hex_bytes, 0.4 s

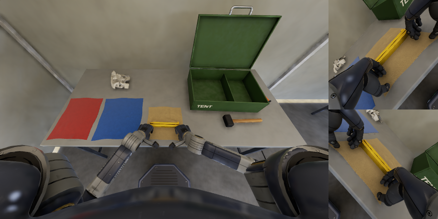R 94 689 243, -1 100 2, -27 -2 96, 26, tips 15 28 124, 21 68 125, 4 68 125, -13 69 121, -28 71 109. L -96 689 249, 0 100 2, -29 2 -96, 27, tips 15 -26 124, 21 -68 125, 4 -69 125, -13 -69 122, -28 -71 109. Base. Head 0 57. Camera 704, 0 84 54, 100 0 0

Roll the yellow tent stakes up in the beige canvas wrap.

800800800800800800CBE8028817EE8007CF7F28007DC7F08007A08007FF7A9800800800800800800800F8481E6B37A27FF8927D98008517E380084180080C84F800800800800800800
